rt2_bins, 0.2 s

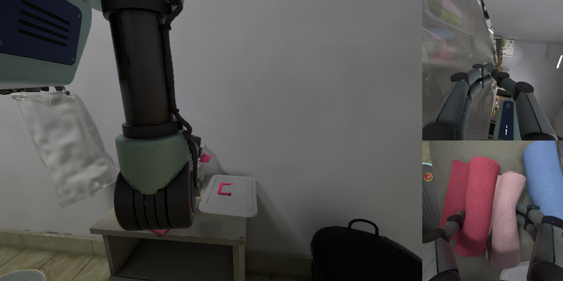R 419 -149 24, 15 37 -92, 97 -24 6, 84, tips 0 -54 146, 12 47 146, -12 48 146. L 481 153 402, -2 -97 -25, -1 -25 97, 0, tips 0 5 147, 12 -6 148, -12 -6 148. Base. Camera -198 -315 388, 97 1 -23, 0 -100 -6

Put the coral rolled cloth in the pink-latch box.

0 128 128 128 128 128 128 103 128 130 128 128 126 128 128 126 128 128 128 128 128 128 128 255 128 128 128 128 128 128 128 128 128 128 128 128
